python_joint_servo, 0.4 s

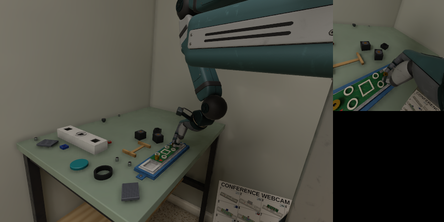R joints 5 82 134 -80 37, 371 5 839, 23 34 -91, 83 -55 1, 3, tips 12 33 124, 16 59 125, 6 44 72. Torso joints 837. Base. Camera -107 387 1133, 79 -55 -26, -55 -83 8
arm.servo_j([0.087, 1.434, 2.341, -1.394, 0.639])
arm.gripper.move(0.003)
arm.move_thumb(0.012, 0.033, 0.124)
arm.move_index(0.016, 0.059, 0.125)
arm.move_middle(0.006, 0.044, 0.072)
torso.move(0.837)
base.move(0.000, 0.000, 0.000)

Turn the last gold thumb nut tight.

arm.servo_j([0.030, 1.313, 2.345, -1.177, 0.015])
arm.gripper.move(0.010)
arm.move_thumb(0.012, 0.028, 0.125)
arm.move_index(0.015, 0.062, 0.125)
